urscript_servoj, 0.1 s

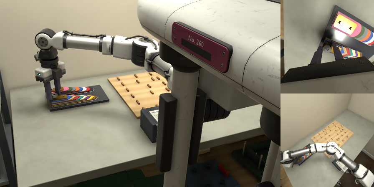R joints 3 92 -86 67 90 -95 28, 791 319 59, 0 -1 -100, 58 -81 0, 34. Torso joints 610. Base. Camera -343 438 620, 82 -35 -45, -39 -92 1
servoj([0.0581, 1.6063, -1.5055, 1.1671, 1.5786, -1.6509, 0.4901])
rq_move(175)
set_torso([0.610])
set_base([0.000, 0.000, 0.0000])

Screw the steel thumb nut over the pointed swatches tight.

servoj([0.0601, 1.5948, -1.5027, 1.1745, 1.5640, -1.6485, -0.0087])
set_torso([0.615])
